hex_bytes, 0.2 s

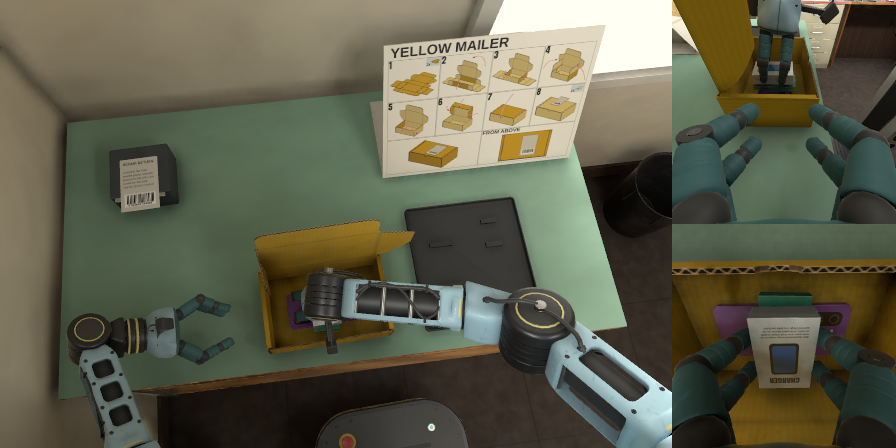R -7 1052 193, -2 99 14, -99 0 -16, 49, tips 19 -32 130, 19 33 131, -19 33 131, -19 -32 131. L -192 1004 139, 90 40 15, 17 0 -99, 44, tips 19 30 131, 19 -30 131, -19 -30 131, -19 30 131. Base. Camera 1104, 1 95 32, 100 -1 0

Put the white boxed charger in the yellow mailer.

7FE7FA80C800800800B1B8008008008008008008008008008008008008008008008008008009BD800800800800800800800800800800800800800800800
